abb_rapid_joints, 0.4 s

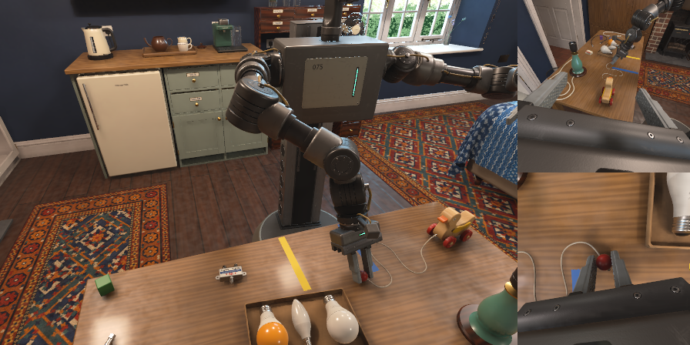R joints 94 14 -115 81 -49 -15 -39, 678 -96 797, 46 13 -88, 27 -96 0, 24. L joints 43 75 -15 100 -60 40 -126, 518 395 1079, 41 -86 -31, -91 -37 -19, 110. Torso joints 642. Camera 1089 -405 1378, -83 13 -54, 15 99 -1
T_ROB_R: MoveAbsJ [94.2,13.8,-115.4,81.2,-48.7,-15.1,-38.9], vmax, fine, tool0;
T_ROB_R: g_MoveTo 24.1;
T_ROB_L: MoveAbsJ [42.9,74.6,-14.8,99.5,-60.1,39.6,-126.2], vmax, fine, tool0;
T_ROB_L: g_MoveTo 110.0;
Set_torso [641.7];

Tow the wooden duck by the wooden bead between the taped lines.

T_ROB_R: MoveAbsJ [94.9,14.0,-115.0,82.0,-49.5,-15.0,-38.3], vmax, fine, tool0;
T_ROB_R: g_MoveTo 13.9;
T_ROB_L: MoveAbsJ [42.8,74.6,-14.7,99.6,-60.0,39.6,-126.2], vmax, fine, tool0;
